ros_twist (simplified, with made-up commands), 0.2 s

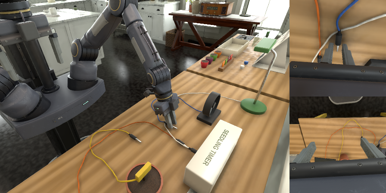R 355 -131 349, 0 0 -100, 0 100 0, 110. L 603 188 22, 34 -2 -94, 6 100 0, 21. Base. Camera 833 -281 529, -51 64 -58, 80 60 -3

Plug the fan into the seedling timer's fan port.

right_twist: {linear: {x: 0.000, y: 0.000, z: 0.000}, angular: {x: 0.00, y: 0.00, z: 0.00}}
right_gripper: {position: 0.110}
left_twist: {linear: {x: -0.036, y: 0.001, z: -0.027}, angular: {x: 0.00, y: 0.00, z: 0.00}}
left_gripper: {position: 0.021}
cmd_vel: {linear: {x: 0.000, y: 0.000}, angular: {z: 0.00}}
